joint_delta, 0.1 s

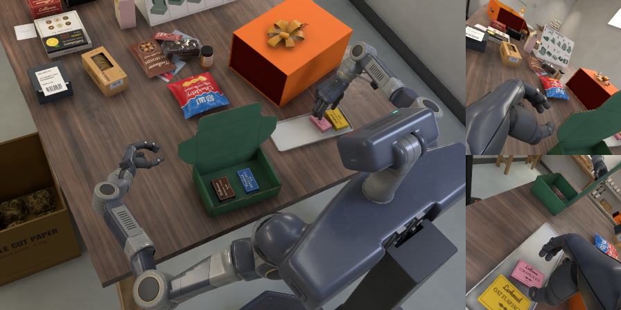R joints 62 71 -80 49 104 -94 -105, 478 -412 81, 0 -1 -100, -1 100 -1, 56, tips 15 11 124, 24 82 125, 7 82 125, -10 40 66, -22 39 60. L joints 59 61 -81 62 134 -57 -10, 584 205 176, -13 -92 -38, -99 14 0, 23, tips 15 -28 124, 23 -66 126, 6 -66 125, -10 -40 66, -22 -39 60. Torso joints 691. Base. Camera -194 672 1496, 41 -41 -82, -60 -80 10

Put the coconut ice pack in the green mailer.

R485483500474490518490497t500503500i500499500m499499500r500501499l500500499 L499500500499500500500501t500500500i500500500m500500500r500500500l500500500 B500500500
